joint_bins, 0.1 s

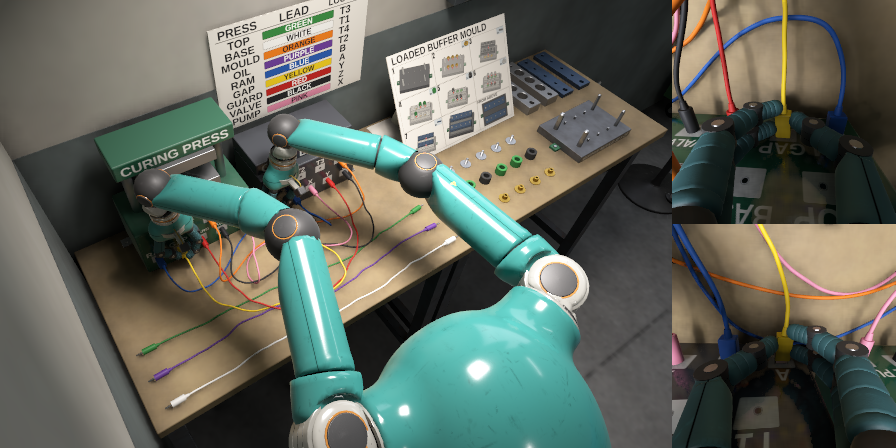R joints 124 26 -80 40 101 -88 -56, 656 -1 50, 0 10 -100, -13 99 10, 8, tips 0 -14 144, 12 11 146, -12 12 146. L joints 139 5 126 65 75 81 51, 656 248 50, 5 -8 -100, 5 100 -8, 8, tips 0 13 144, 12 -9 146, -12 -14 146. Torso joints 343. Base. Camera -77 385 1025, 50 -38 -78, -56 -83 5

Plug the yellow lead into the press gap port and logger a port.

128 129 128 129 128 128 129 0 128 128 128 128 128 128 128 128 128 128 128 128 129 128 128 128 0 128 128 128 128 128 128 128 128 128 128 128 128 128
